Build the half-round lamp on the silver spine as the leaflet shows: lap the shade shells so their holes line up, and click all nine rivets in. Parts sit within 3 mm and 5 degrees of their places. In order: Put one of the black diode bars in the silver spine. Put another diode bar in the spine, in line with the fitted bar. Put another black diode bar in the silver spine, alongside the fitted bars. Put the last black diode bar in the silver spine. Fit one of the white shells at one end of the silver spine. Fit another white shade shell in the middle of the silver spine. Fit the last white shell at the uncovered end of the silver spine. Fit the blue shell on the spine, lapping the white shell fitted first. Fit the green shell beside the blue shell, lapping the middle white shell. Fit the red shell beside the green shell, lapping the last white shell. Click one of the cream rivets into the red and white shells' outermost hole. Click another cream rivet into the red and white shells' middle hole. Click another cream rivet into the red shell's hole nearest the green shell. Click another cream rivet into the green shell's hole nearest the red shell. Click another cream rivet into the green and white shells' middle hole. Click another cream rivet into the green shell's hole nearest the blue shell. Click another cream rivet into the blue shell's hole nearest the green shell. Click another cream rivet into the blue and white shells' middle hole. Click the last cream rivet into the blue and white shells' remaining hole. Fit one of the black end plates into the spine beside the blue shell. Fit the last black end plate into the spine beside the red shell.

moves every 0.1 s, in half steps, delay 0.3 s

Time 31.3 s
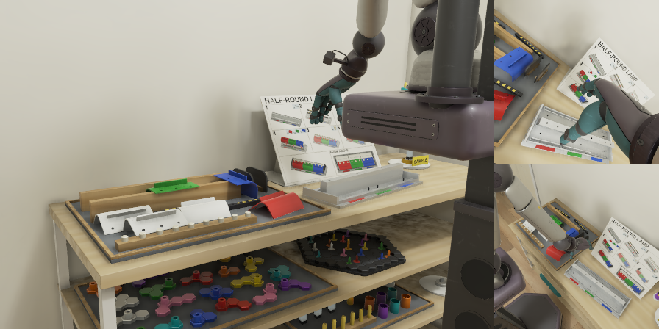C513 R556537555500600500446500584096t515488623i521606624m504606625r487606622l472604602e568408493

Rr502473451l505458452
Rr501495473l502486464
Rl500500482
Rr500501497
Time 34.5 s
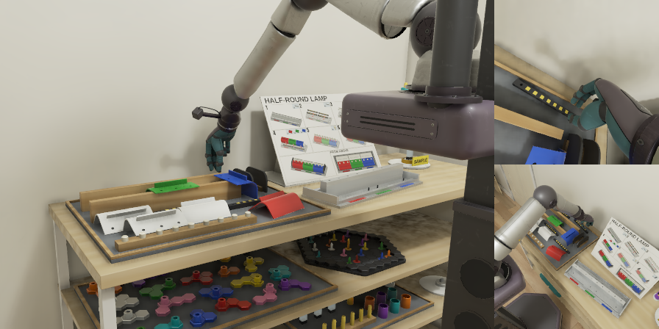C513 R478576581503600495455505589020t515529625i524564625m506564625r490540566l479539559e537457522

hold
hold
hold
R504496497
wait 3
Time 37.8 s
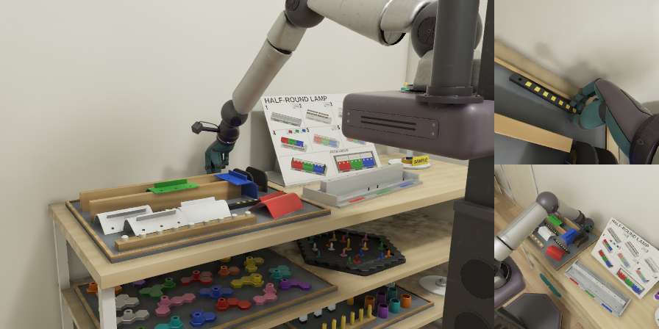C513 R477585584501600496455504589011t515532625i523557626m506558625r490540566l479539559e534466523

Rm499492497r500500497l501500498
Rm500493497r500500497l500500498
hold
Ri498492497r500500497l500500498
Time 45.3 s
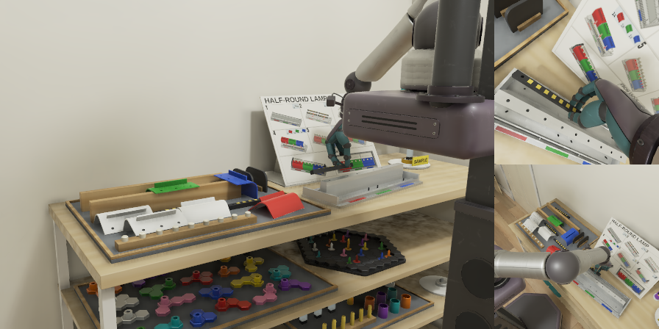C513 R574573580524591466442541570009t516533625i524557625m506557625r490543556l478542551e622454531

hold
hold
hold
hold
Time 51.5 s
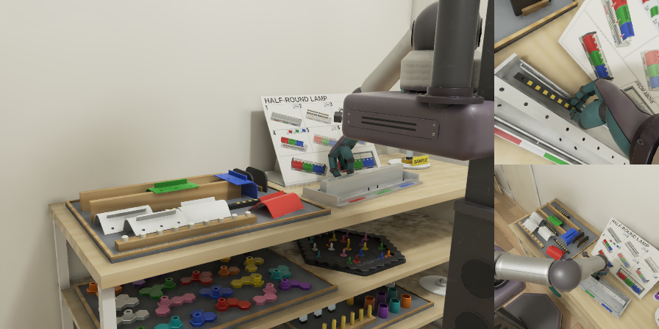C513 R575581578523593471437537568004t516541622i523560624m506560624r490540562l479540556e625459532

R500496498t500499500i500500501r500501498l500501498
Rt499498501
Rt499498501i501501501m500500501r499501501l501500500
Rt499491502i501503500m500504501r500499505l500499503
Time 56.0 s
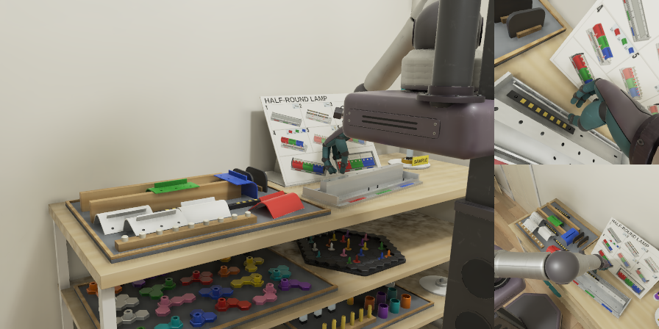C513 R565576579512599487434517573020t515529624i524564625m506564625r491540566l479539560e614447532

R397492414504510501500
R395494414504510499500
R395496414504508499500
R392498412502508500500
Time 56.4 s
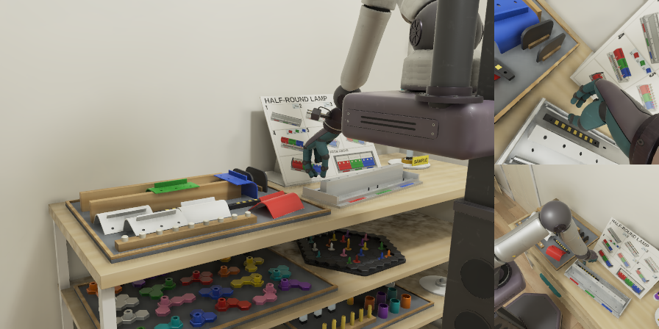C513 R548576565509599487438516577020t515529624i524564625m506564625r491540566l479539560e576436529

R394498412502508502500
R398498413502508502500
R412498423
R429498437502506500500
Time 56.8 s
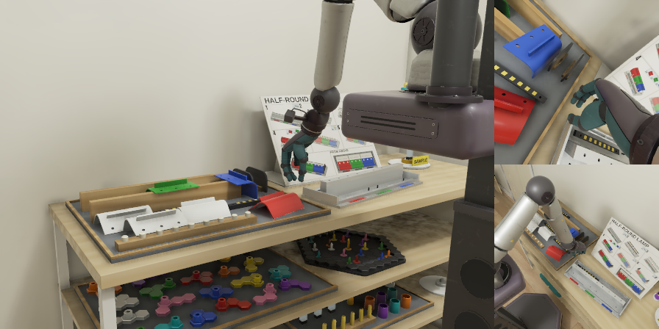C513 R531575552509599488442515580020t515529624i524564625m506564625r491540566l479539560e550435517

R453500459500504500500
R476500478
hold
hold
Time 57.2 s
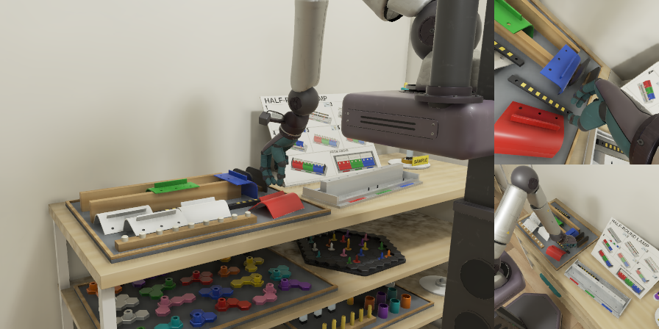C513 R518575541508599489444514582020t515529624i524564625m506564625r491540566l479539560e535435505

hold
hold
hold
hold
hold
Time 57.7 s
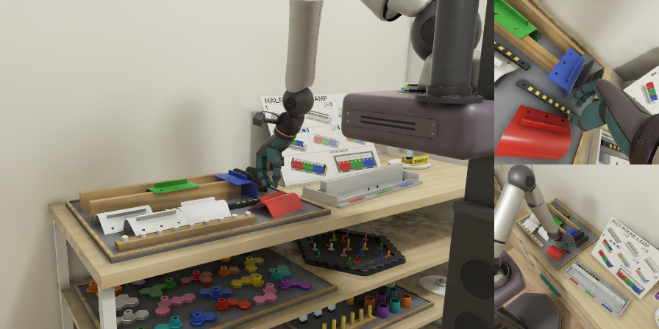C513 R517575540508599488445514582020t515529624i524564625m506564625r491540566l479539560e534435504

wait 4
R502516500
R500532500500502500500
R500542500
R502542500
R502536500
R504530499
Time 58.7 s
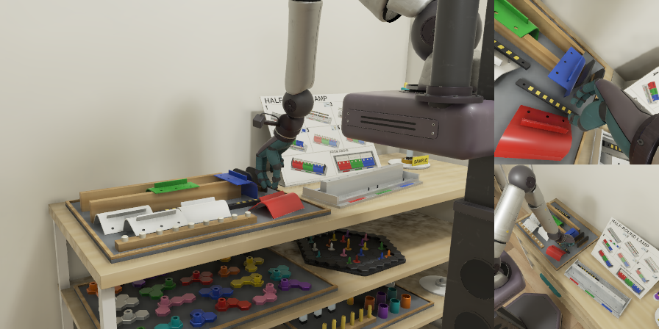C513 R516578540508599488445514582020t515529624i524564625m506564625r491540566l479539560e532439505

hold
R502508500
hold
Ri500501501
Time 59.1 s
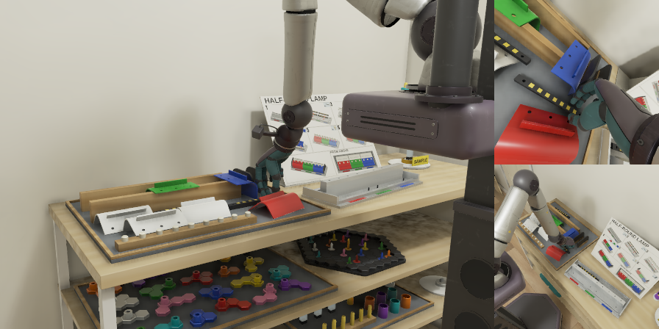C513 R516584540508599488445514582020t515529624i524564625m506564625r491540566l479539560e530443507

hold
Ri500502501
Rt500505500i500497501m500496501
Ri500496500m500496500
Rt500506500i500495500m500495500
Rt500505500i500493500m500494500
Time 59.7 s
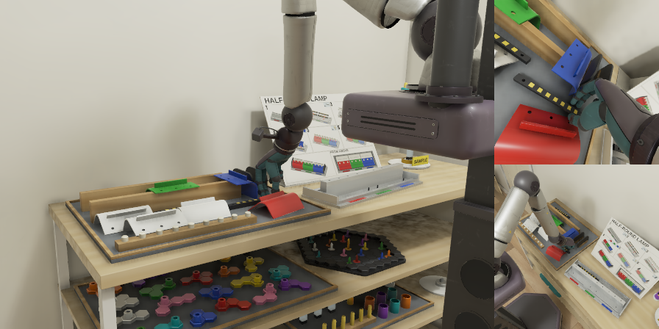C513 R516584540508599489445514583018t515530625i523562625m506563625r491540566l479539560e529444507

Rt500500499m500499500
Rt500505499i500497499m500498499
Rt501512496i499496497m500496497r500500499l500500498
Rt502519494i498493496m499493496r500500497
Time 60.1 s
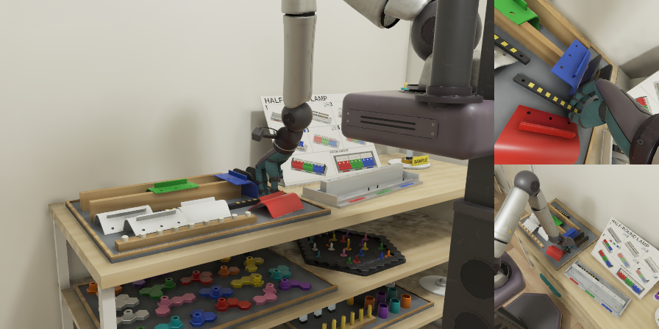C513 R516584541507599489445513583012t515532625i524559627m507559626r491540566l479539560e529443507

Rt502519493i498491496m499491496l501500497
Rt502518494r500500497
Rr500500497l501501497
hold
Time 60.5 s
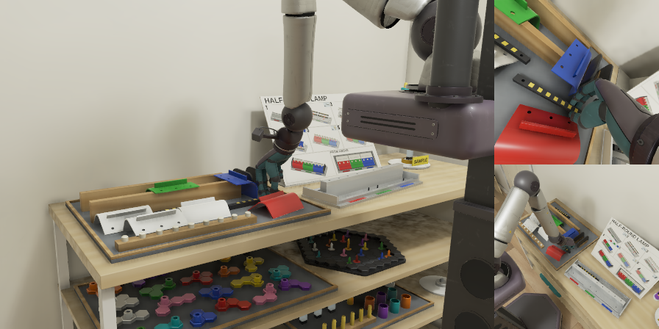C513 R516585540508599489445514583009t515535624i524559625m506560625r491540564l479539558e529444507

Rr499500497l500500498
Rr499500497l500500498
hold
R504498497r500501498l500501498
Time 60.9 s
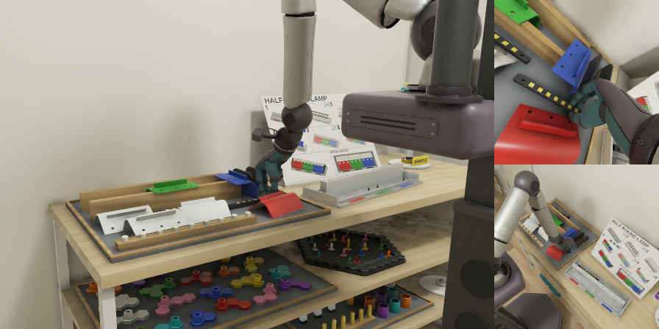C513 R516585540508599489445514583009t515535624i524559625m506559625r491540560l479540555e529444507

R506478499
R513454506
R537438526498498498500r500501499l500501499
R564436546493498497500
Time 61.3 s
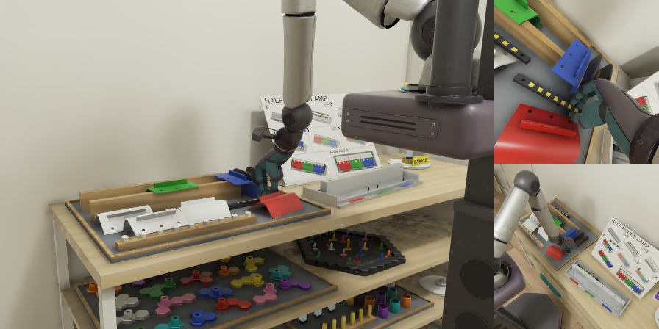C513 R516584540508599488445514582009t515535624i524559625m506559625r490540558l479540552e529443507

R590454566491498493500
R606474578489498494500r500501499
R613490585488496492500
R616496586489496494500
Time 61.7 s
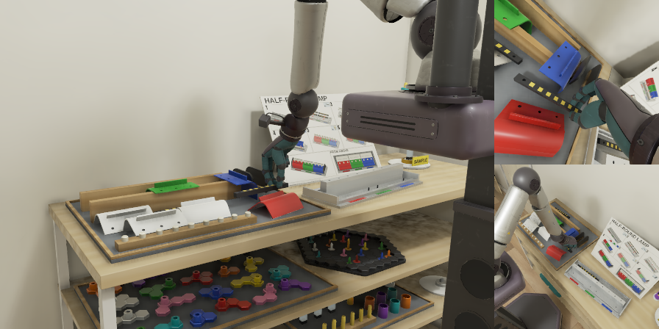C513 R524575546510599486445517582009t515535624i524559625m506559625r490541557l478541552e542434512

R618498586489496494500
R618498586489498494500
R620498588488498492500
R620496588488498492500
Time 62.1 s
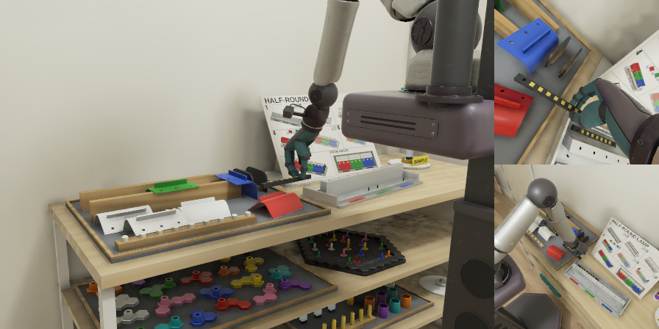C513 R540574557514597480444524579009t515535624i524559625m506559625r490542556l478541551e561433522

R620496588489498494500
R618498588489498494500e654564511
R618498586489498494500e631568505
R618498586489496494500e606570503
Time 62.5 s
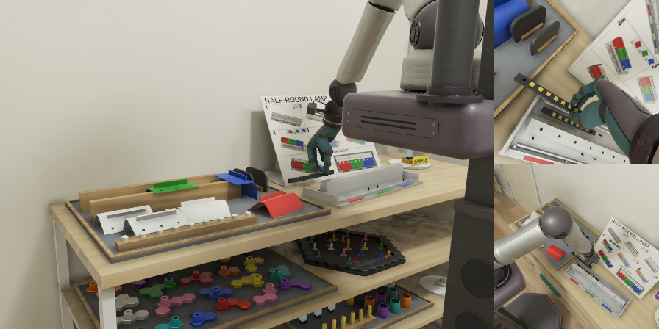C513 R561574573519595473444533576009t515535624i524559625m506559625r490542556l478541551e598440532

R617498584491496493500e584568502
R615500584491496493500e564572506
R615500584488498492500e546574509
R613500583488498492500
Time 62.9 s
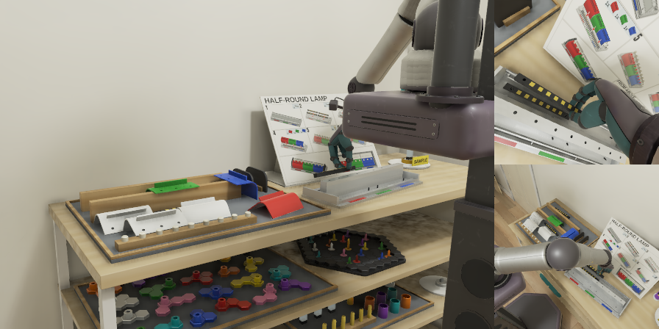C513 R580574587523592468444539573009t515535624i524559625m506559625r490542556l478541551e617451532

R610504579488498492500
R601512572491496493500
R576526554493498495500
R548538533
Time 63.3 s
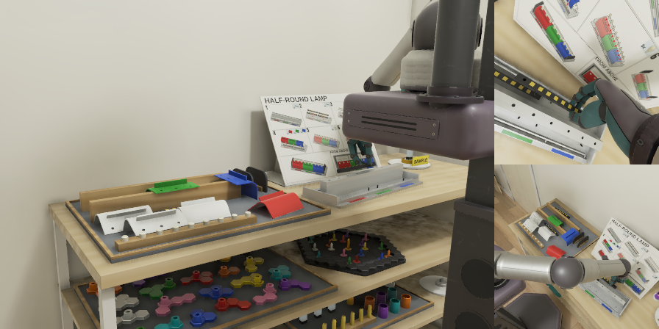C513 R599574600527589463445546569009t515535624i524559625m506559625r490542556l478541551e623463534

R523532514
R509520505
hold
hold
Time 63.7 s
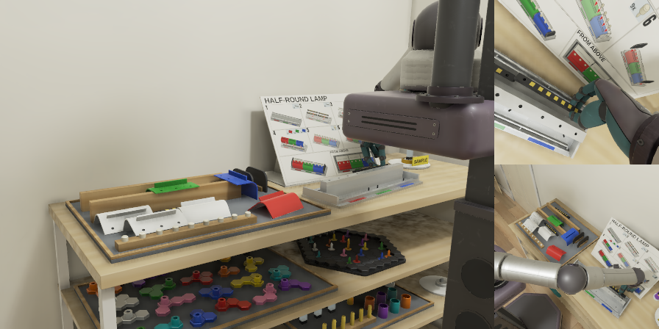C513 R609579607529587460445550567009t515535624i524559625m506559625r490542556l478541551e622475537

hold
hold
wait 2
R497496496
hold
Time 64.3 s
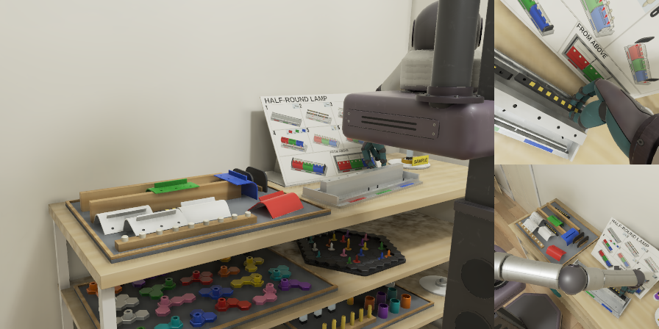C513 R609580608530587460445550567009t515535624i524559625m506559625r490542556l478541551e622476537

hold
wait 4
R505500491509498505500
R508504487517498507500
R508506487519498507500
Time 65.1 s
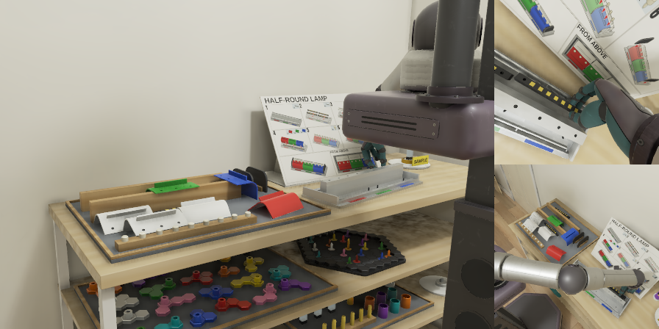C513 R609580608530587460445550567009t515535624i524559625m506559625r490542556l478541551e622476537

R504508489
R501506494
hold
R500502498
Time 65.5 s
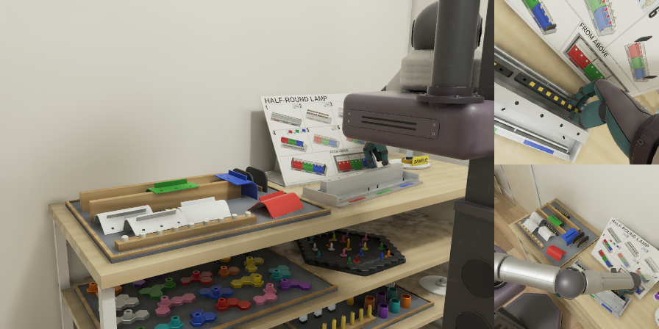C513 R610581606527591468443542571009t515535624i524559625m506559625r490542556l478541551e627472534

hold
hold
Rt501513496i499493498m500494497r500501500
R500498498t500505499i500498499m500498499
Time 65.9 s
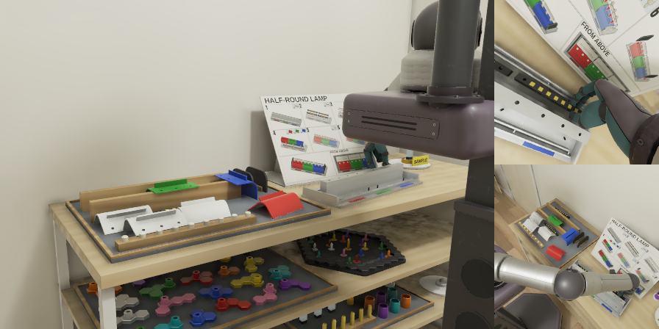C513 R610582606527591469443541571009t515535624i524559625m506559625r490542556l478541551e627473534

Rt500499500i500501500m500501500r500499500
R500496498t500497500i500504500m500503500r500499500
Rm500504500
Rm500503500
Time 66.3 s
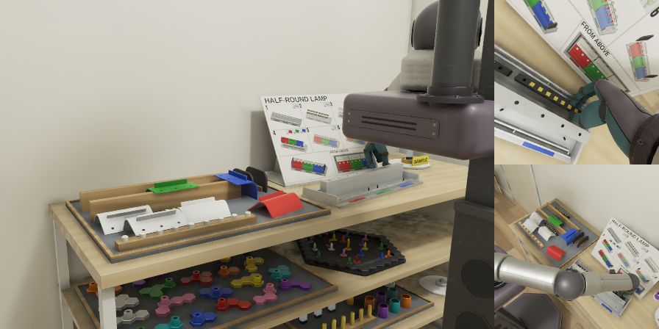C513 R610582606527591469443541571010t515534625i524559625m506559625r490543556l478541551e627473534

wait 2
Ri500503501
R498496498
R496492501
R496486501
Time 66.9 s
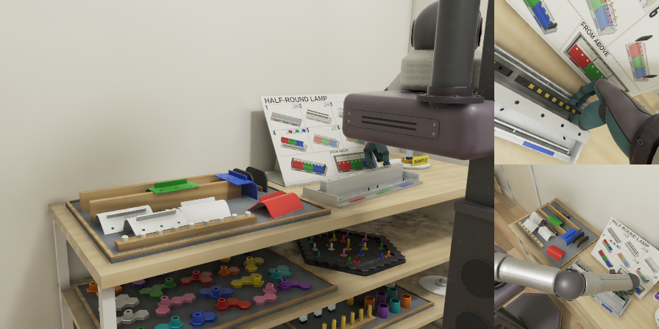C513 R610582606527591469443541571016t515531625i523561625m506562625r491542556l478541551e627473534

R494482503
R496484501i500500499r500499502l500499501
Rr500499506l500499504
R500494498i500499500l500499503
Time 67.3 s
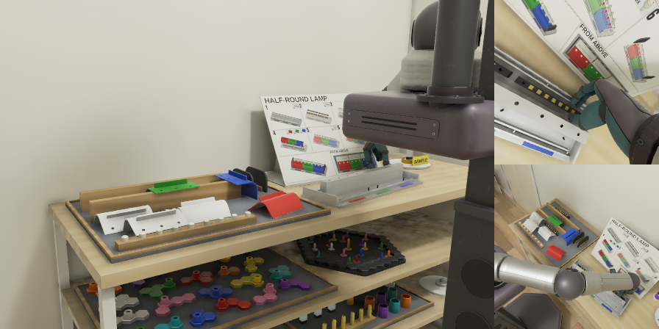C513 R610580607527591469443541571017t515531625i524564626m506563625r491542556l478541551e627472534

Rl501499505
Rr500500502l501499504
Rr500500502l501499504
R500494498t500498500i500501500m500502501l500500502
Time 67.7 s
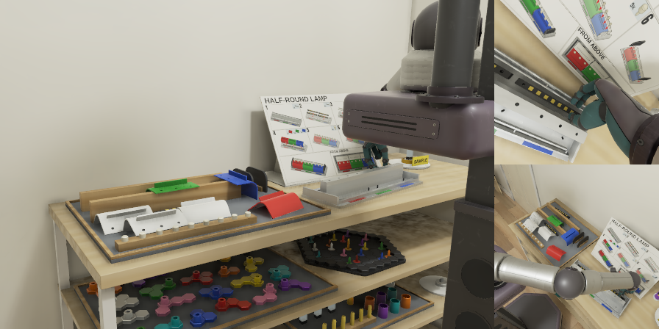C513 R609579607527591469443541571017t515531625i524563625m506563625r491540562l478540555e627471534

R496474503r499500502
R490450504m500501500r499500502l500500501e501476496
R480420499
R467408487500500502500r500500501
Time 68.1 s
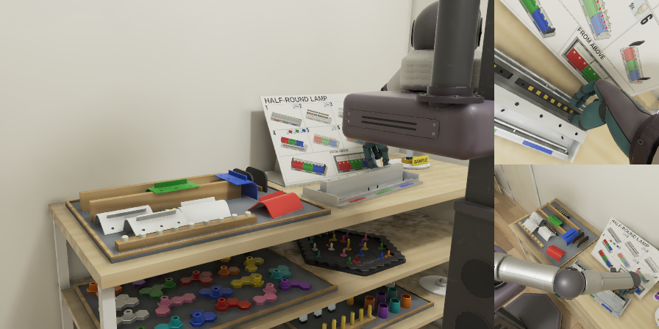C513 R610579607527591469443541571018t515530625i524563626m506564625r491540564l479539559e627471534

R438424466502500502500
R406454447505500503500
R384480434505500503500
R375492430505500505500
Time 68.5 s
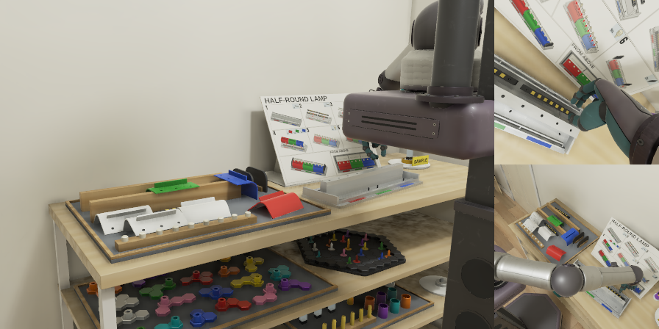C513 R605566606526591469443541571020t515529625i524564626m506564625r490540566l479539560e627461531

R372496428505500505500e449448498
R371498428505500505500e441452500
R369498431505500505500
R367498433505500505500
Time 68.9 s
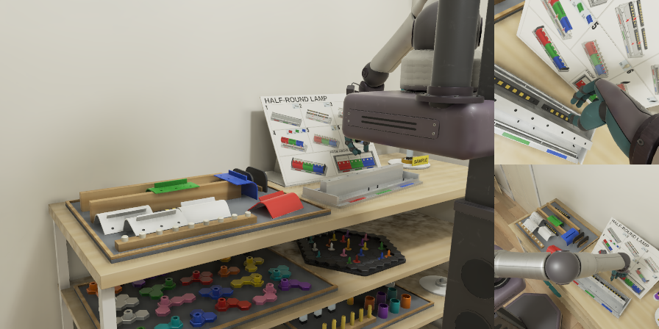C513 R585564596525593472442537572020t515529624i524564626m506564625r490540566l479539560e620450530

R366498437505500505500
R366498437505500505500
R366498439505502505500
R364498439
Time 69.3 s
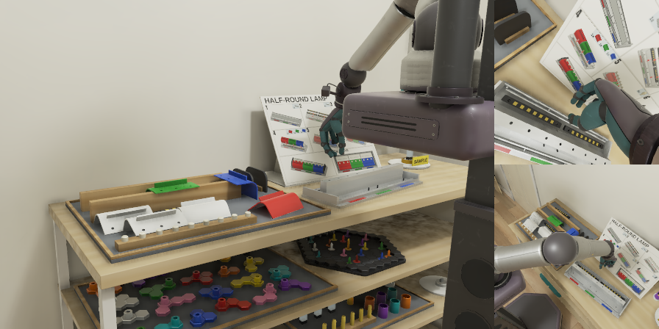C513 R564564586522594474441534573020t515529624i524564626m506564625r490540566l479539560e607442531

R363498444505500505500
R363498446505500505500e382484487
R364498450505500505500e381488481
R362498450505500505500e380492475
